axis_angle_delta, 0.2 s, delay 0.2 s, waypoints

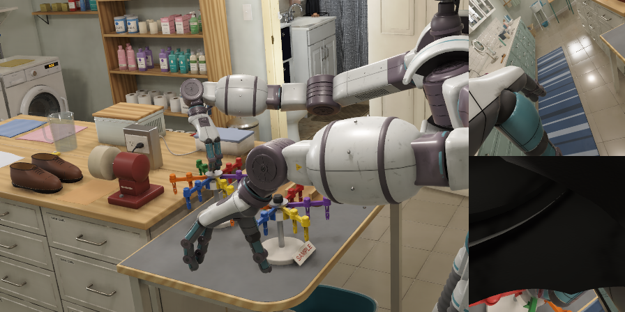R 788 -199 210, 0 1 -100, -56 83 1, 20, tips 22 36 153, 34 76 154, 9 77 155. L 423 601 336, 0 0 -100, -100 0 0, 119, tips 21 14 152, 30 -130 154, 6 -130 154. Base. Camera 2 1582 952, 35 -87 -35, -94 -33 -9

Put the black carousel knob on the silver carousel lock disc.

right position: 0.0 0.0 -0.4; rotation: -0.86 0.49 -0.11 0.5; gripper: 0.6; thumb: 0.1 1.4 -0.3; index: -0.1 -0.5 -0.1; middle: 0.0 -0.8 -0.3
left position: 0.0 0.0 0.0; rotation: -0.85 0.45 0.26 0.1
base: 0.0 0.0 0.1
